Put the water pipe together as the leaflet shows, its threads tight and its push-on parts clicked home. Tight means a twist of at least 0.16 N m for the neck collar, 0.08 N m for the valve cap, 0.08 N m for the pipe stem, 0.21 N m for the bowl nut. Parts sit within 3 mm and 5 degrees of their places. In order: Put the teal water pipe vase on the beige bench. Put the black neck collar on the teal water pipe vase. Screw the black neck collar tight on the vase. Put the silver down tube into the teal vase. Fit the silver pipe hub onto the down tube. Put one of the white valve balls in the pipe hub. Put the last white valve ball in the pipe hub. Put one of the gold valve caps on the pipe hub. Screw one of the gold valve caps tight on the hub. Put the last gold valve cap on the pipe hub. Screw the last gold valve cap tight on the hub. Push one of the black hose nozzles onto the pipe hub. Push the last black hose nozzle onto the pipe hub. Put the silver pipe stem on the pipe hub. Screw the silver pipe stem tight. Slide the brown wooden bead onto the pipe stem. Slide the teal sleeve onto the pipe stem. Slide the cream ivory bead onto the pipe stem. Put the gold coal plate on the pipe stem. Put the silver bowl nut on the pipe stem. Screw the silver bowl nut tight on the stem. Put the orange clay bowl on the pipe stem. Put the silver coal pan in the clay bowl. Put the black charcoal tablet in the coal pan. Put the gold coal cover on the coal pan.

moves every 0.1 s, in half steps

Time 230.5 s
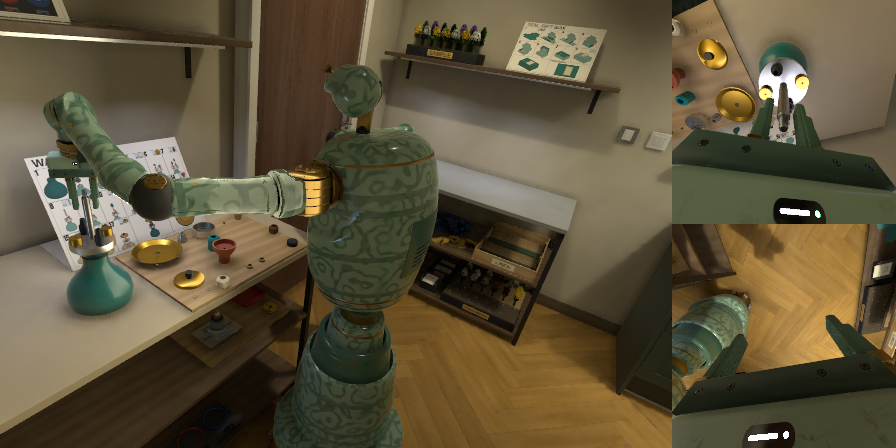C527 R584644643500600500554500584110e516599620 L368617460500600501410500457028e426588425

L502500500500442500500
L502500500500410500500
L502500500500398500500
L501498498500396500500
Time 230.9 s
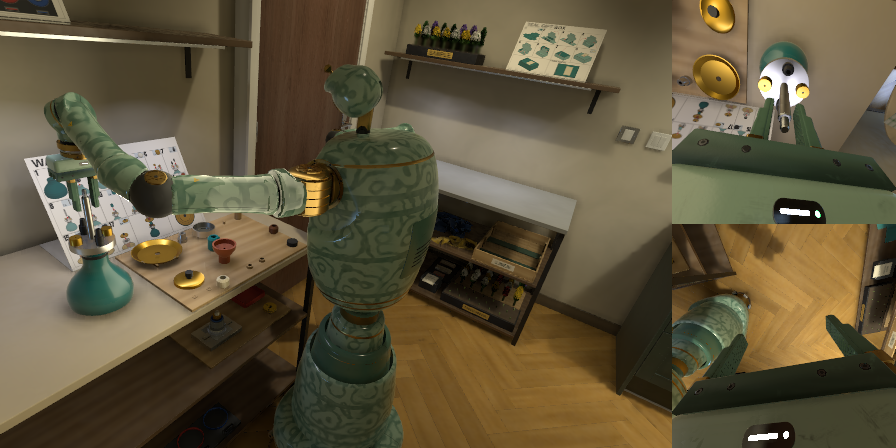C527 R584644643500600500554500584110e516599620 L368618461500600501449501414028e427586424

L500498500500396500500
L500500500500396500500
L502500500500396500500
L502498500500394502500
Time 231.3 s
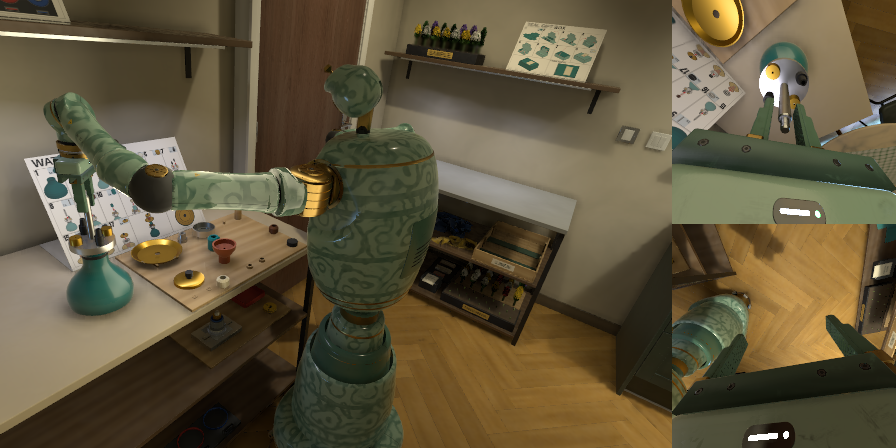C527 R584644643500600500554500584110e516599620 L368618460500600501527500404028e427583423

L502498500500396502500
L502498500502396500500
L502500500502396500500
L500500498500396500500e503482497
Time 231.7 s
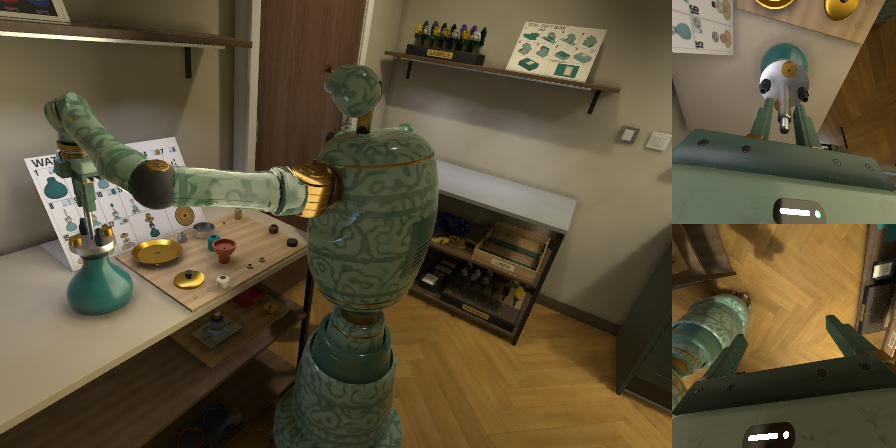C527 R584644643500600500554500584110e516599620 L368618461500600501588501452028e428580422

L500498498500396500500
L502498500500396500500
L502498500500396500500
L502500500500396500500
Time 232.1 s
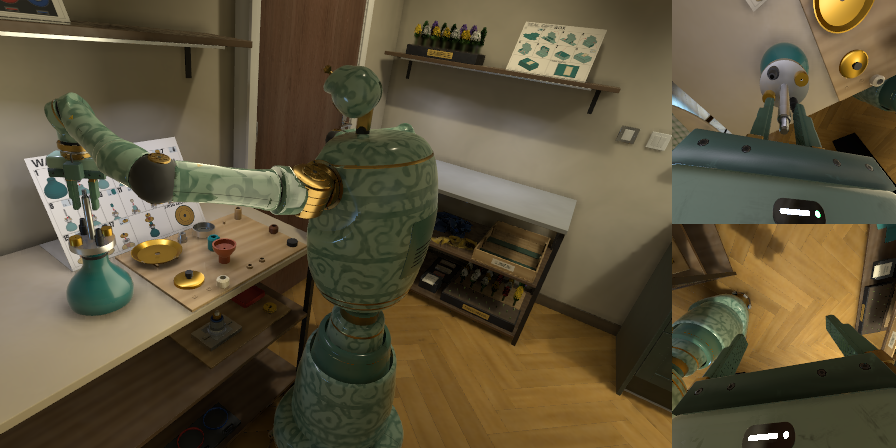C527 R584644643500600500554500584110e516599621 L368617460500600501596500530028e428577422

L502500500502396500500
L500498500502396500500
L500498500500396500500
L502498500500398500500e504482501
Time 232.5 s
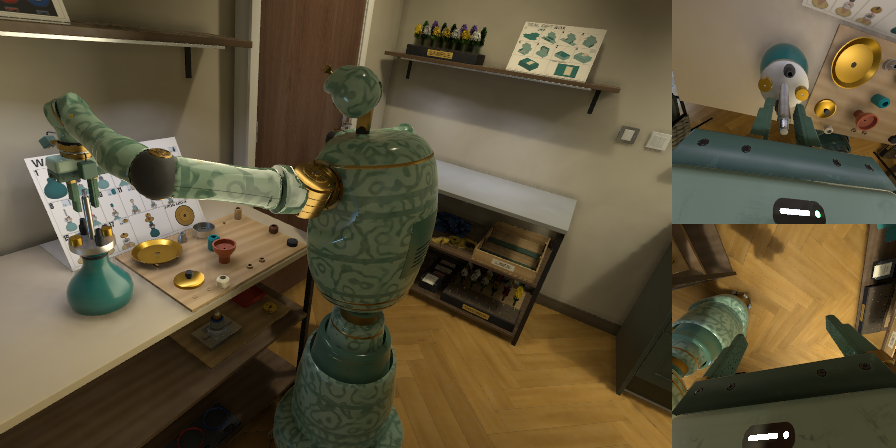C527 R584644643500600500554500584110e516599620 L368617460500600501545499589028e429575422

L502500500500396500500
L502500500500396500500
L500500500500396500500
L500498500500396500500
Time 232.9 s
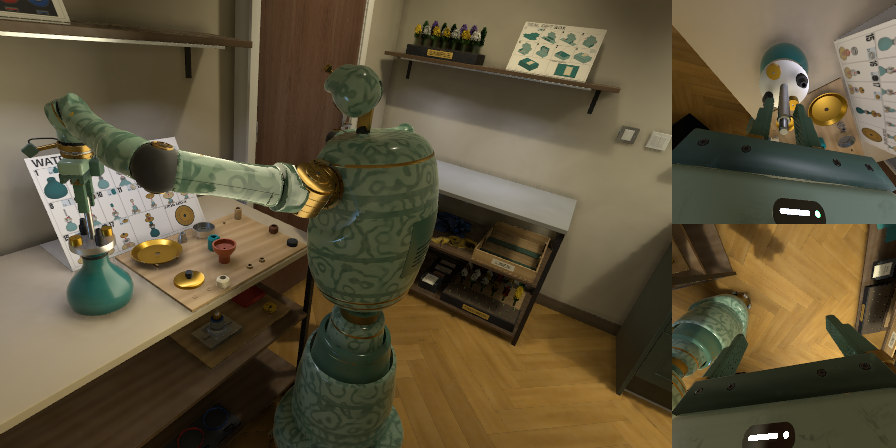C527 R584644643500600500554500584110e516599620 L368618461500600501467499595028e429571422

L502498500500396500500
L502498500500412500500
L502498500500454500500
hold
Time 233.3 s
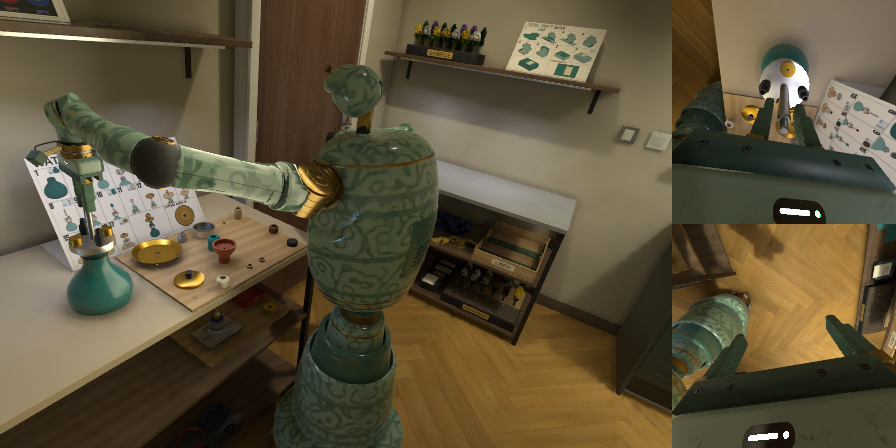C527 R584644643500600500554500584110e516599620 L368617461500600501420500559028e430569422

hold
L500500498500502502472
hold
L502500500500500500500
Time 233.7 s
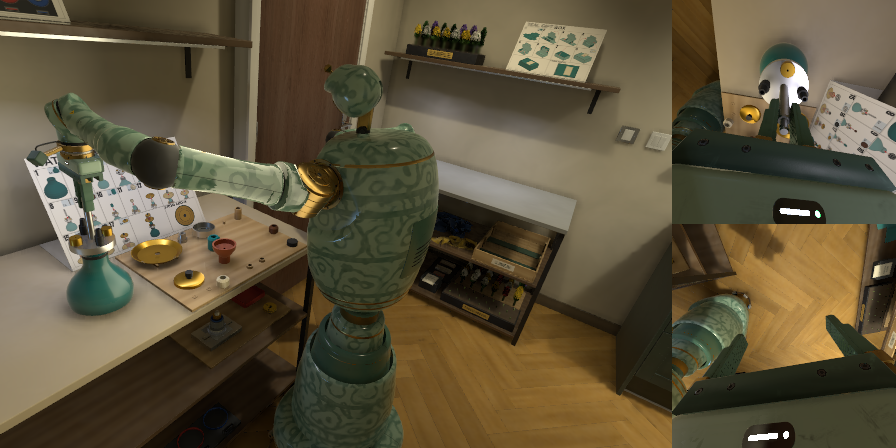C527 R584644643500600500554500584110e516599620 L368618460499600501420499560015e430570422

hold
L502498500500506500500
L502498500502520500500
L500498500501542498500
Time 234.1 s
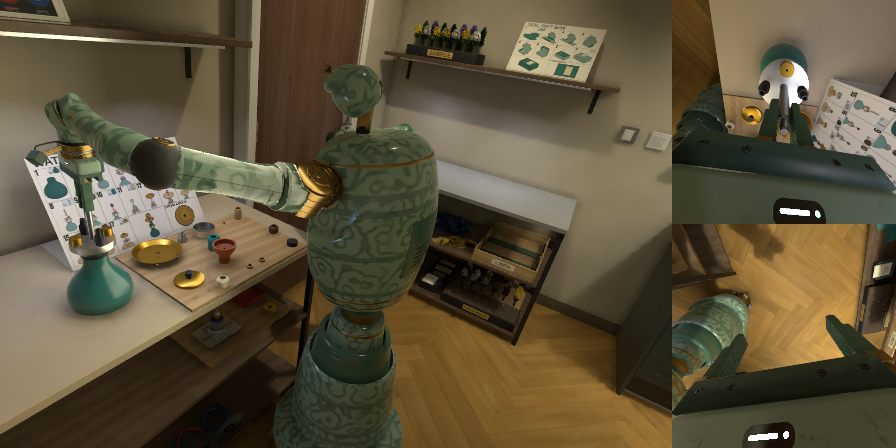C527 R584644643500600500554500584110e516599620 L368618460499600501424499565015e430570422

L500498500500572498500e499502504
L502498500500594500500
L502498500500600500500
L502498500500600500500
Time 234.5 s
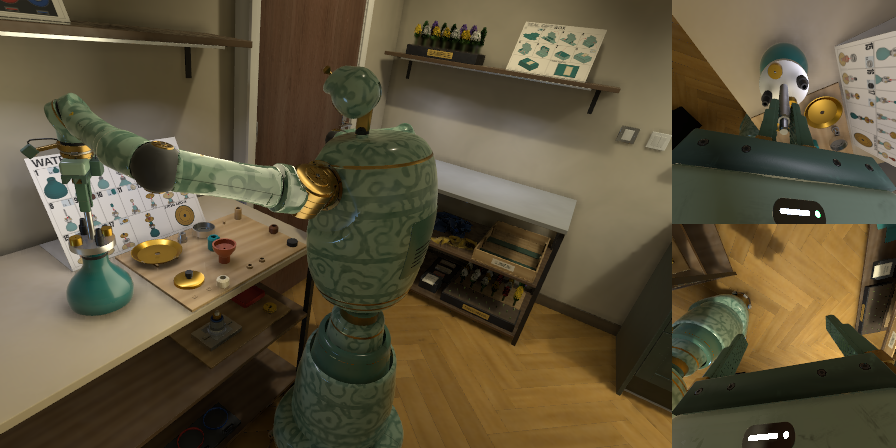C527 R584644643500600500554500584110e516599621 L368618460500600501478499598015e430572422

L502498500500602500500
L500498500500602500500
L500498500500600500500
L502498500500602500500
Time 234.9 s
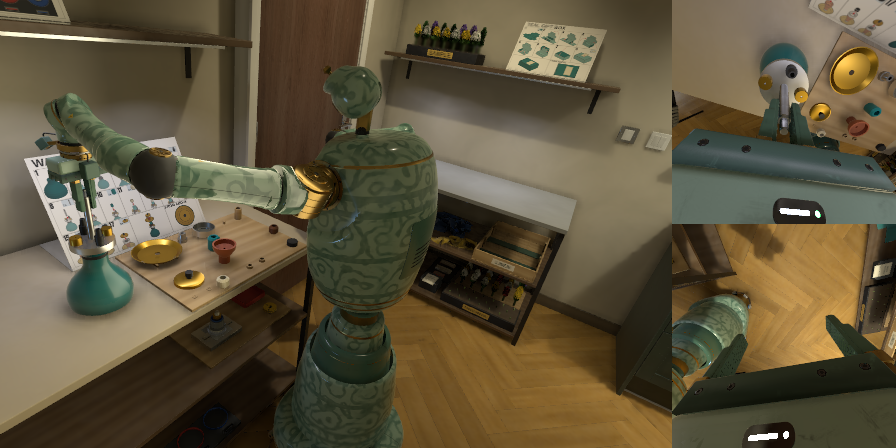C527 R584644643500600500554500584110e516599621 L368618460500600501553499585015e429575422

L502498500500602500500
L500498500500602500500e500502500
L500498500500600500500
L500498500500600500500
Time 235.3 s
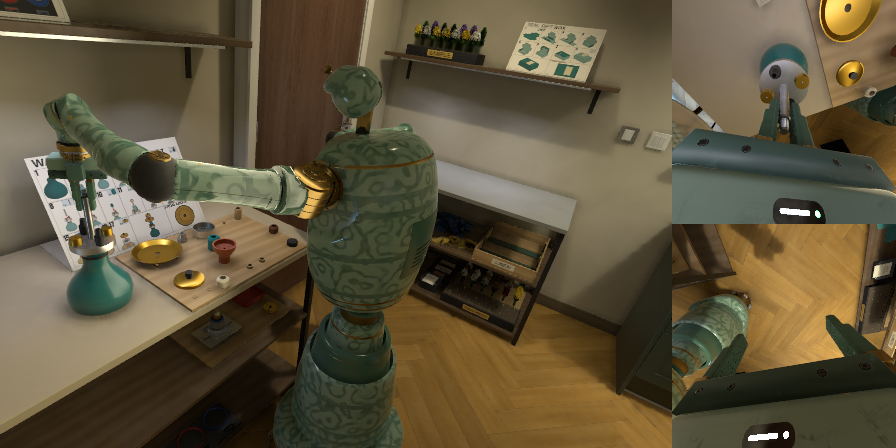C527 R584644643500600500554500584110e516599621 L368618460500600501597499523015e428577422

L500498500500602502500
L500498500500602502500
L500496500500602502500
L500496500500600502500
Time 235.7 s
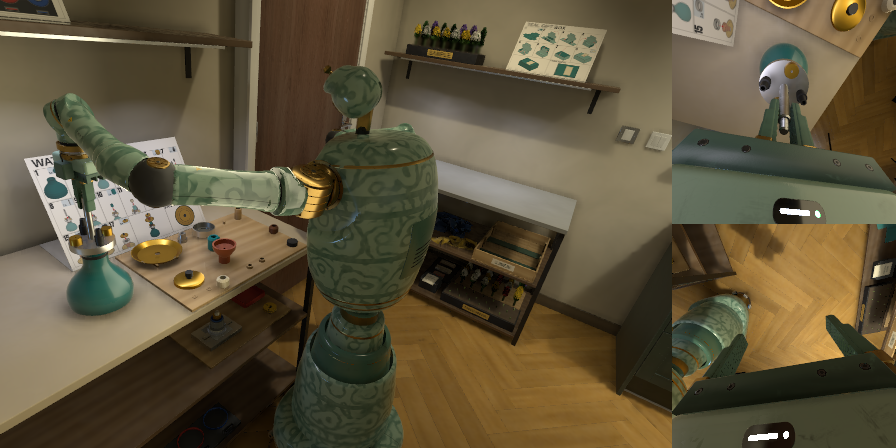C527 R584644643500600500554500584110e516599621 L368618460500600501585500448015e428580422

L500496500500602502500
L500496500500602502500
L500496500500602502500
L500496500500602502500
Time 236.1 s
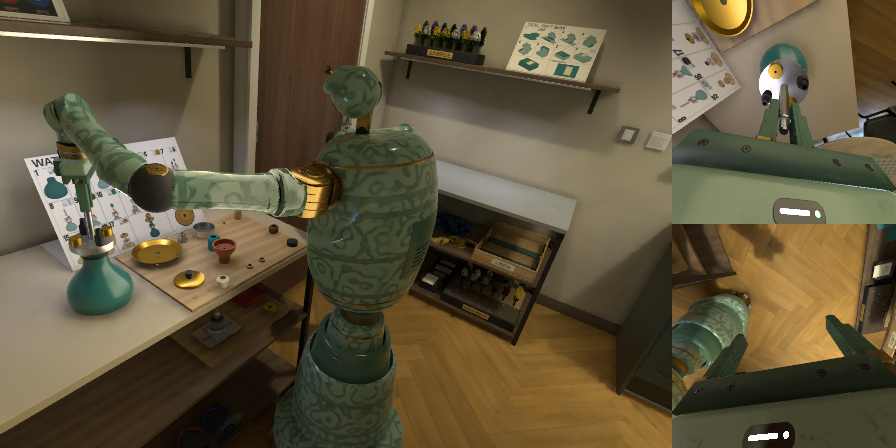C527 R584644643500600500554500584110e516599621 L368618460501600501524501403015e427583423

L500496500500600502500
L500496500500602502500
L498496500500602502500
L498496500500600502500
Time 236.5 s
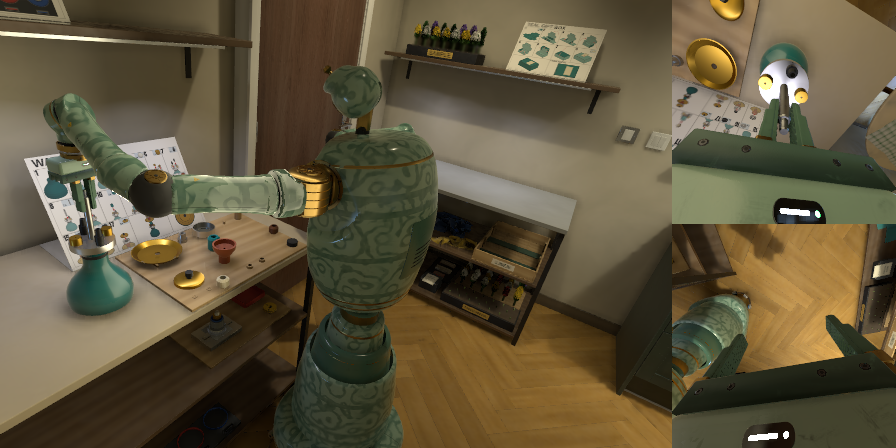C527 R584644643500600500554500584110e516599621 L368618460501600501449501414015e427586424

L500496500500600502500
L500496500500586502500
L500494500500546502500
hold
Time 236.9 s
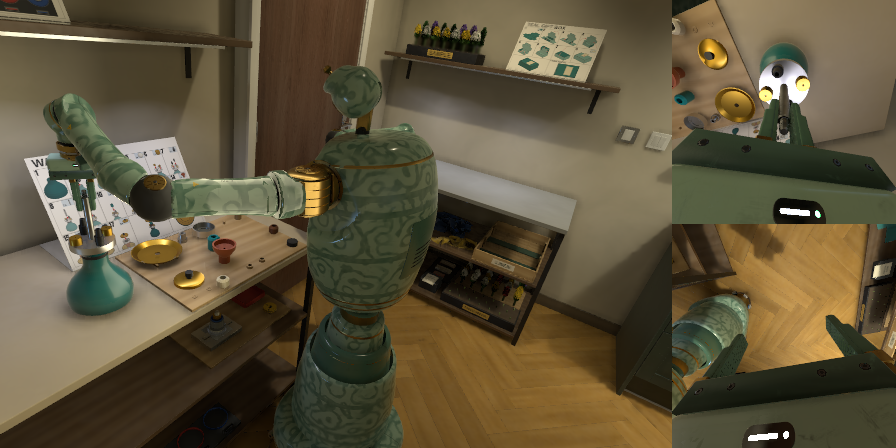C527 R584644643500600500554500584110e516599621 L368618460501600501410501457015e426589424

hold
L500494500500498502513
hold
hold
hold
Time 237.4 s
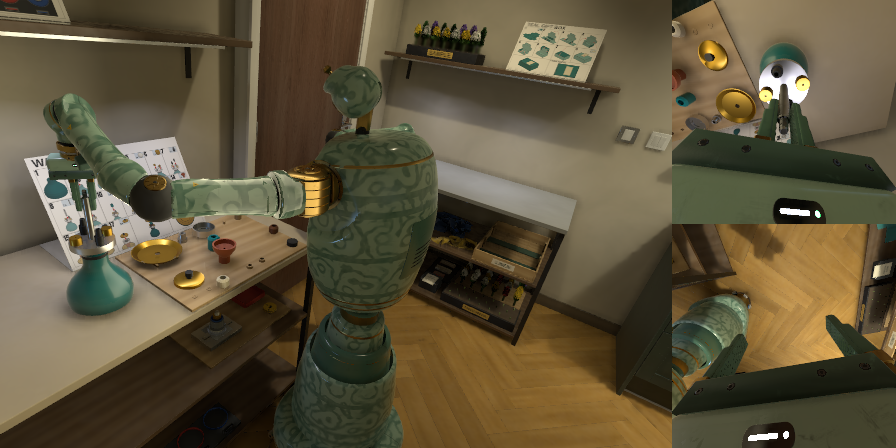C527 R584644643500600500554500584110e516599621 L368618460500600501410501457028e426589424

hold
L500500500
L500500500500498500500
L500500500500464500500
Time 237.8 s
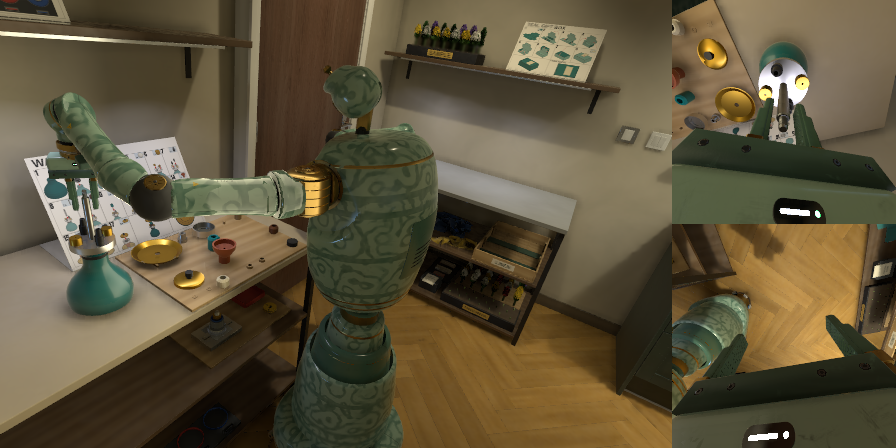C527 R584644643500600500554500584110e516599621 L368618460500600501412501453028e426588424

L502500500500422500500
L502498500500400500500
L502498500500396500500
L502498500500396500500
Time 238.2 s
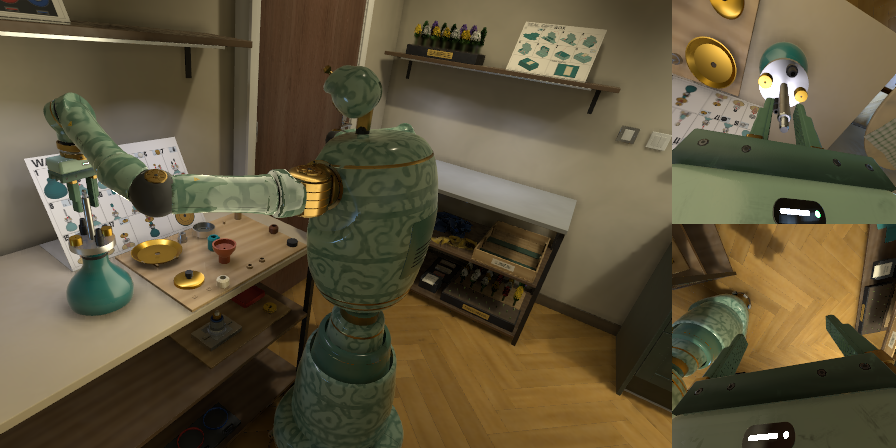C527 R584644643500600500554500584110e516599621 L368618460500600501468501405028e427585424

L502498500500396500500
L500498500500396502500
L500500500500396502500e503478495
L502500500500396500500
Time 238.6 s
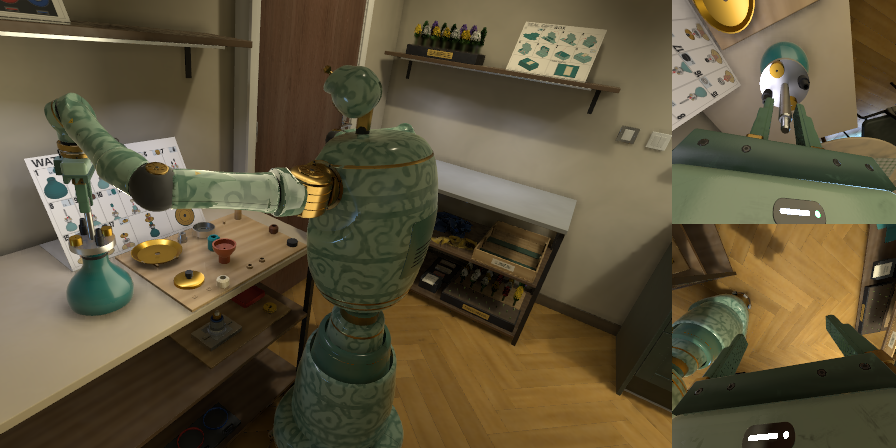C527 R584644643500600500554500584110e516599621 L368618461500600501545501411028e427582422

L502498500502396500500
L502498500502396500500
L501498498500396500500
L501498498500396500500
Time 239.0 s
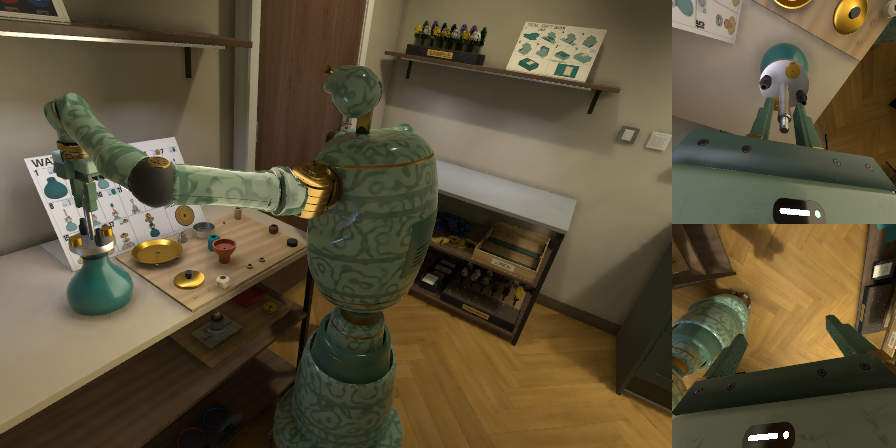C527 R584644643500600500554500584110e516599620 L368618460500600501595501470028e428579422

L502498500500396500500
L500500500500396500500
L500500500500396500500
L502498500500396500500
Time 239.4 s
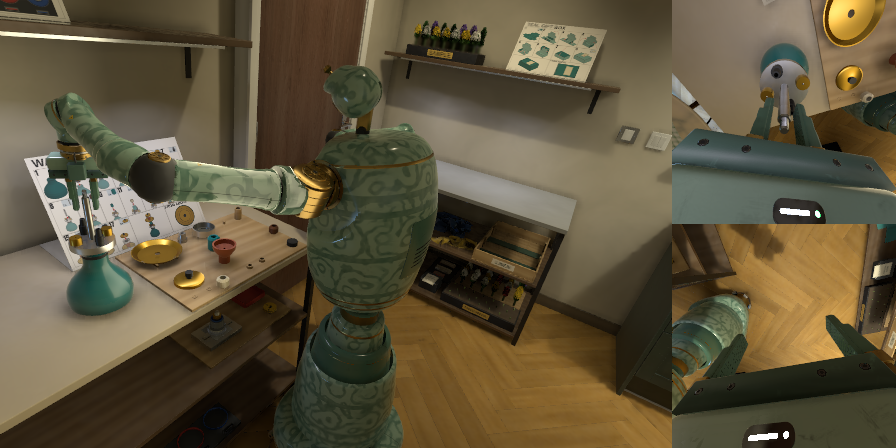C527 R584644643500600500554500584110e516599620 L368618460500600501588500547028e428577422

L502498500500396500500
L502500500502396500500
Re500498500 L500500500502396500500e504482501
L502500500500396500500
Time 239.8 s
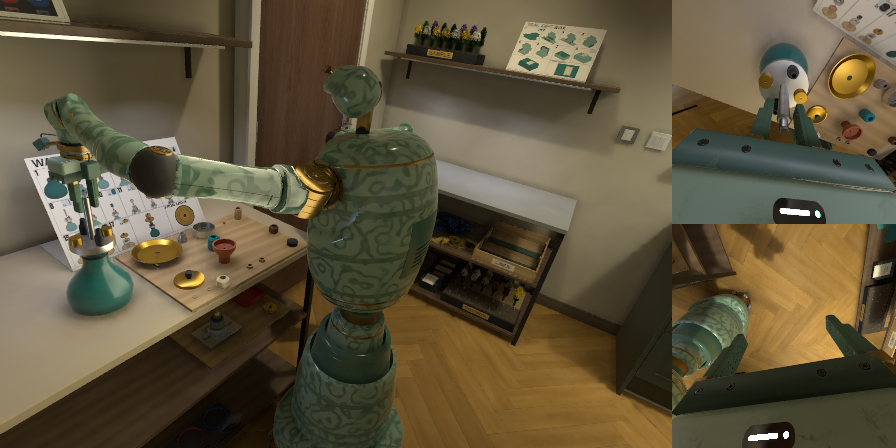C527 R584644643500600500554500584110e516599621 L368618460500600501528499596028e429574422

L502498500500394500500
L502498500500396500500
L500498500500396500500
L500498500500396500500
